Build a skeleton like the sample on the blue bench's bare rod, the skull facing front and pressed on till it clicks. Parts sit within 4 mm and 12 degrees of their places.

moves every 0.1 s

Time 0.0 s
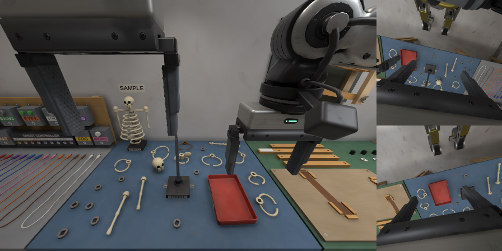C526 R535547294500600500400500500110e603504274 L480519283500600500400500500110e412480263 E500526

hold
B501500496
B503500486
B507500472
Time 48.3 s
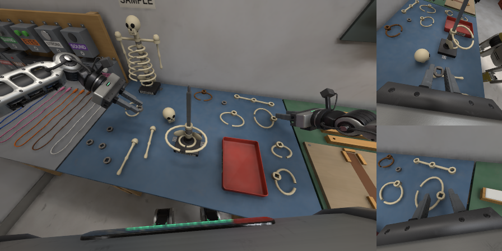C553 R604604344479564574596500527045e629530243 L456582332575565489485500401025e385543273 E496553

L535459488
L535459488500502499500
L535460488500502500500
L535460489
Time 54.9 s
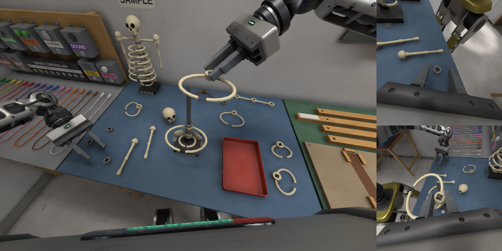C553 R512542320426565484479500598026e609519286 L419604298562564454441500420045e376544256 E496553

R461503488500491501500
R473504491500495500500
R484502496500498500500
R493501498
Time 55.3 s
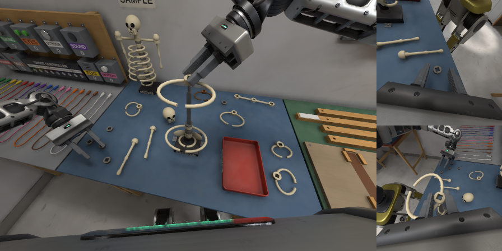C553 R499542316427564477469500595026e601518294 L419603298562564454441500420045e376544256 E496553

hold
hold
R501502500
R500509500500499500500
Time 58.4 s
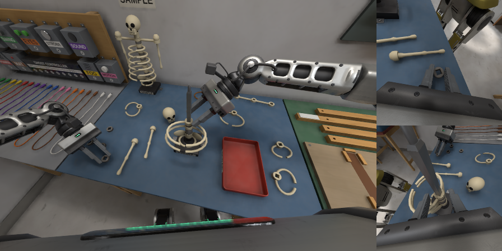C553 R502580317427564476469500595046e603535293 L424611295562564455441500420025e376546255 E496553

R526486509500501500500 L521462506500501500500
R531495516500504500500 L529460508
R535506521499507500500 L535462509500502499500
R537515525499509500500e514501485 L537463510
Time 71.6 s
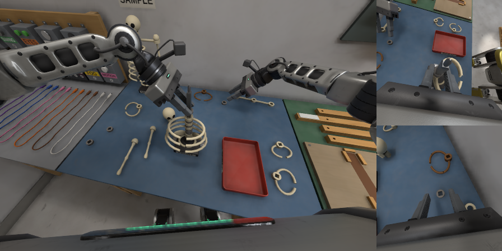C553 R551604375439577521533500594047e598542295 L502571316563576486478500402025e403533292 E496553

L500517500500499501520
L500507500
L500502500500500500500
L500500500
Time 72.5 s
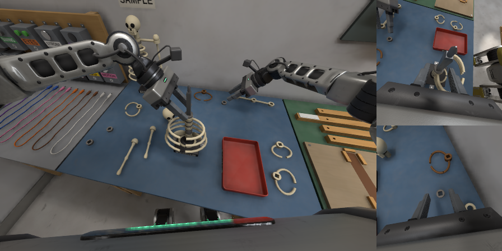C553 R551604375439577521533500594047e598542295 L498571317563577486479500402045e400534290 E496553

L474485507500498500500
L476493510500493501500
L479502513500489501500
L481509516500485502500
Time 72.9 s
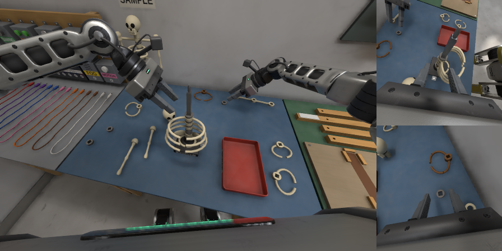C553 R551604375439577521533500594047e598542295 L488568321563577492488500401045e394532285 E496553

L482512518500482502500
L482514518500481502500
L481514518500481502500
L481514519500481502500
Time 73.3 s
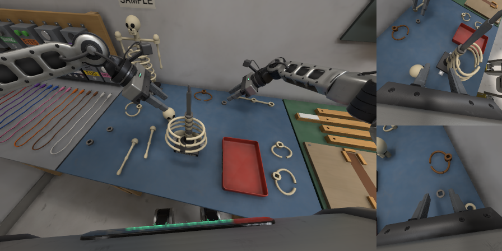C553 R551604375439577521533500594047e598542295 L480574329561579509515500401045e389533280 E496553

L481514518500482502500e494497493
L480514518500482502500
L480513518499481502500
L480514518499481502500
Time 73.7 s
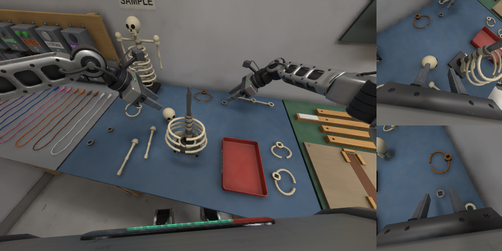C553 R551605375439577521533500594047e598542296 L472580337554581524542500409045e387533277 E496553

L481513518499481502500
L480514517499481502500
L479514517499481502500
L479514517499481502500
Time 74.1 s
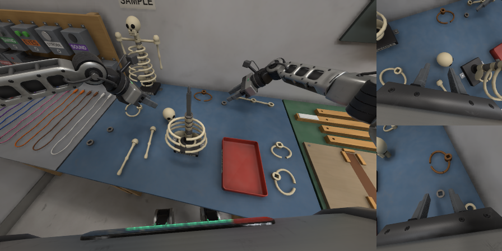C553 R551605375439577521533500594047e598542296 L463586344543582537565500424045e386534276 E496553

L480514517499481501500
L480514516498482501500
L479513517498482501500
L480513516499481501500e504501505
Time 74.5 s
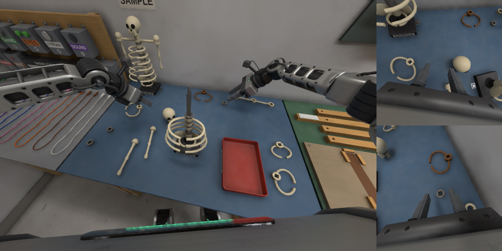C553 R551605375439577521533500594047e598542296 L454592352530584545583499445045e387535277 E496553

L480514516499481501500
L479513516498481501500
L479514516498481501500
L478515517498482501500
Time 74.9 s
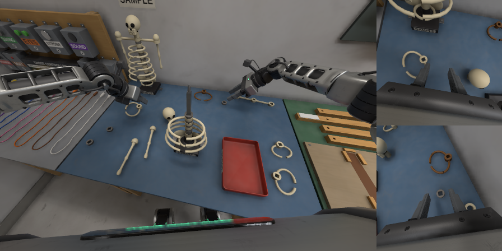C553 R551604375439577521533500594047e598542295 L446597359516586549596500471045e389536280 E496553

L477516518498484501500
L480514516499489501500
L485511512500494500500
L491506507500498500500
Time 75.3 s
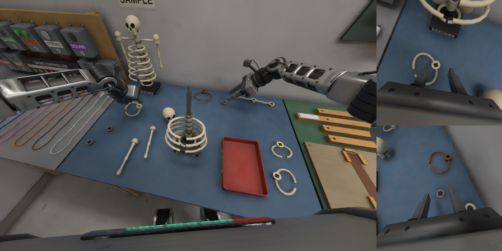C553 R551604375439577521533500594047e598542295 L437603365506587550599500488045e392539282 E496553

L495503504
hold
hold
hold
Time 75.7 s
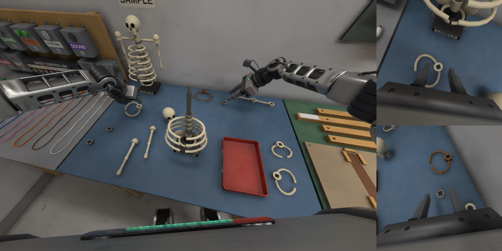C553 R551604375439577521533500594047e598542295 L436604366506587550599500488045e392539282 E496553

L500507503
L500515506500501500500
L500522507500502500500
L500524507
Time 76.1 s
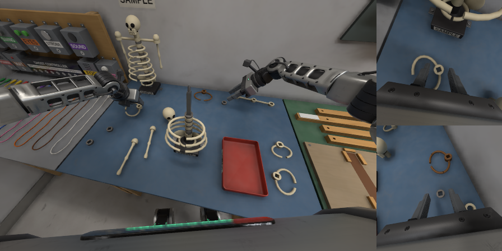C553 R551604375439577521533500594047e598542295 L436611369507587549599500486045e394542283 E496553

L500518505
L500511503
L500505501
hold
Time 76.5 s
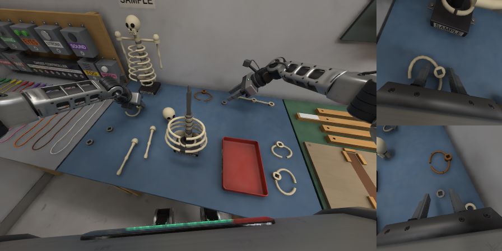C553 R551604375439577521533500594047e598542295 L436615370507587550599500486045e396545284 E496553

L500500500
L500500500500500500460
L500500500500500500460
L500500500500500500467
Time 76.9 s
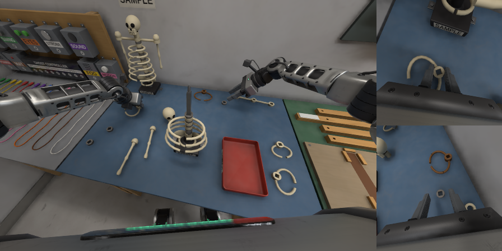C553 R551604375439577521533500594047e598542295 L436615370507587550599500486026e396545284 E496553

hold
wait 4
L500490500
L502478499500499500500e496487500
L507464494500495500500
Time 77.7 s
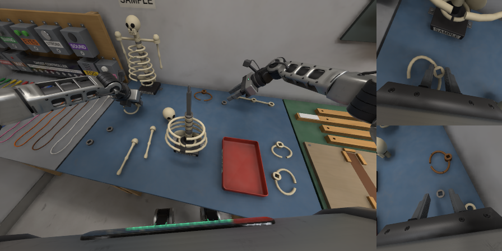C553 R551604375439577521533500594047e598542295 L437609369506586550599500487026e395543284 E496553

L513455489500491500500
L519451485500487500500
L521452482499484500500
L523452481499483500500
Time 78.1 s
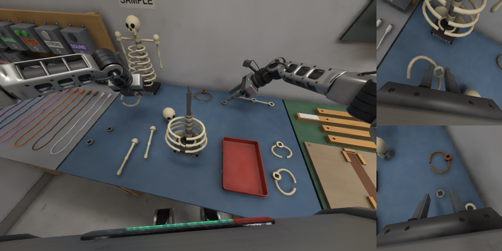C553 R551604375439577521533500594047e598542295 L443591364498586550600500504026e394535285 E496553

L523452481500483500500e512477512
L524452481500484500500e516476513
L524453480499484500500e519475514
L524453480499483500500
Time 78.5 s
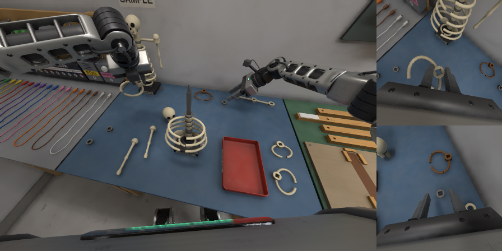C553 R551604375439577521533500594047e598542295 L454568354484587548595500532026e400524290 E496553

L524453480500483500500
L525455479500484500500
L527457477499484500500e531469511
L532464474499485500500e534459507
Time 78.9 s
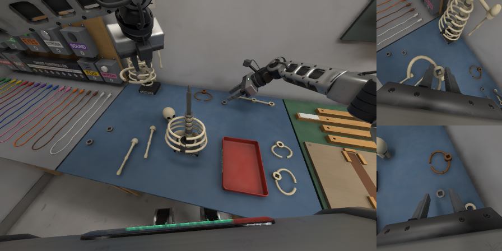C553 R551604375439577521533500594047e598542295 L466549344474587542585500553026e411513295 E496553

L537473470500486500500e538454502
L541483467500488500500e541455498
L543490466500489500500e544459494
L544496465500491500500e547462490
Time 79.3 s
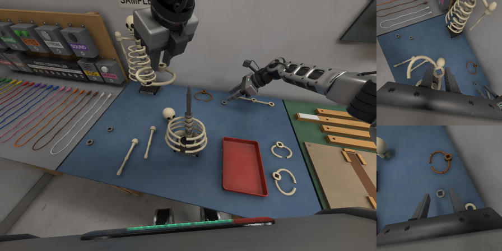C553 R551604375439577521533500594047e598542295 L483542330466586537574500567026e429494295 E496553

L543501466499492499500e546472490
L537503471499494499500e539483492
L529504477500495500500e532487492
L519503485500497500500e522490493
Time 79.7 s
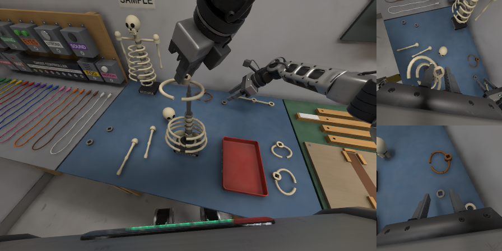C553 R551604375439577521533500594047e598542295 L498544318463586534568500574026e446485290 E496553

L510501492
L503500497
hold
hold
R499503500 L500505501
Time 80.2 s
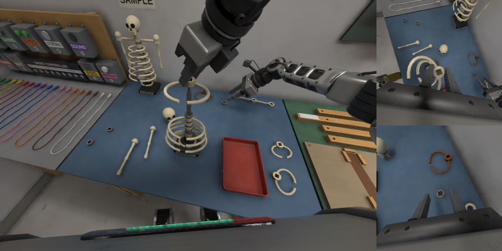C553 R551604375439577521533500594047e598542295 L499544317463587534567500574026e449484290 E496553

R497507501 L499512502
R494512502500499500500 L499518502
R493515502 L499522501
R493516502 L500529500
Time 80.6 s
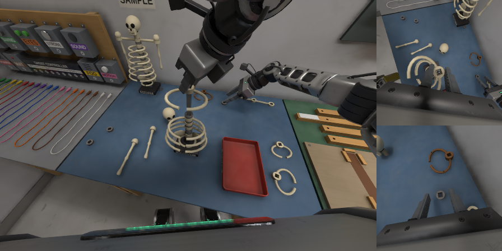C553 R549609376439577520532500595047e595545297 L499551318463587534567500574026e449486291 E496553

R495515502 L500535500
R495513502 L500539500
R497510501 L500539500
R498507501 L500529499
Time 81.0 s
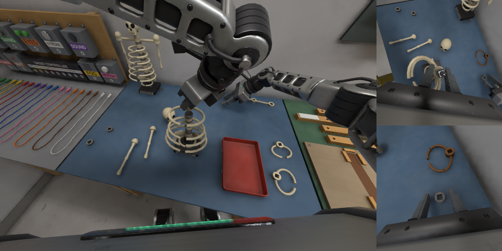C553 R547614376439577521532500595047e592548298 L499567318463586534568500574026e452493295 E496553

R500504501 L500517499
R500501500 L500507500
hold
hold
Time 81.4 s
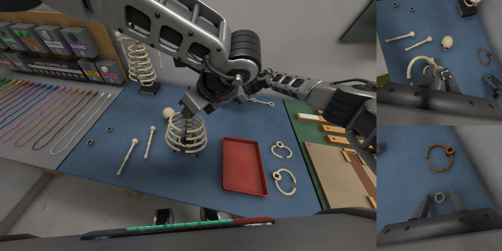C553 R547615376439577521532500595047e591548298 L499571318463586534568500574026e453495296 E496553

R500500500500500500460 L500501500500500500520
R500501500500500500460
R500501500500500500460 L500500500
R500501500500500500490
